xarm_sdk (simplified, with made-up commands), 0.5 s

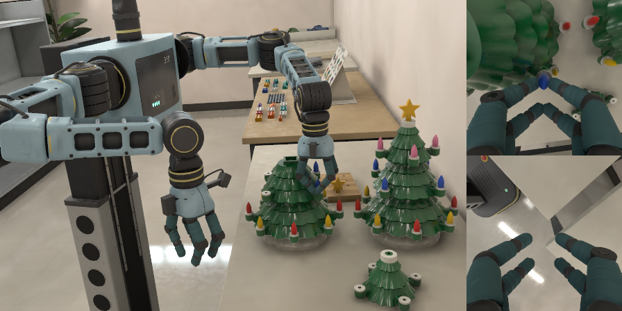R 344 -367 964, 0 0 -100, 87 -50 0, 27, tips 19 -22 131, 19 21 131, -19 21 130, -19 -21 130. L 499 5 937, 1 0 -100, 100 2 1, 8, tips 18 11 131, 19 -13 131, -19 -7 129, -19 5 129. Base. Camera 688 -1044 1406, -33 88 -33, 94 32 -9
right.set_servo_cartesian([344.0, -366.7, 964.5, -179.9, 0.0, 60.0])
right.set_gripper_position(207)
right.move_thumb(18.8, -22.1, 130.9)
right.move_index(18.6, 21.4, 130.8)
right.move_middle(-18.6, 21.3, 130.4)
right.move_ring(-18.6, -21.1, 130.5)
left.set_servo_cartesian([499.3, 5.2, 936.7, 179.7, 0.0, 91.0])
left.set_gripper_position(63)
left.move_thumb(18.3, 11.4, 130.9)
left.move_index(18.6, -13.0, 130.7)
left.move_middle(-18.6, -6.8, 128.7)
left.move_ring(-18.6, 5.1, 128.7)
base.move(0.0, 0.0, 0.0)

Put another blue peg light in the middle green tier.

right.set_servo_cartesian([343.8, -366.7, 964.6, -180.0, 0.0, 60.0])
right.set_gripper_position(209)
right.move_index(18.6, 21.5, 130.7)
right.move_middle(-18.6, 21.6, 130.5)
right.move_ring(-18.6, -21.4, 130.6)
left.set_servo_cartesian([498.9, 5.3, 934.2, 179.6, -0.1, 90.9])
left.set_gripper_position(81)
left.move_thumb(18.3, 13.6, 131.0)
left.move_index(18.6, -15.1, 130.7)
left.move_middle(-18.6, -8.8, 128.7)
left.move_ring(-18.6, 7.2, 128.7)
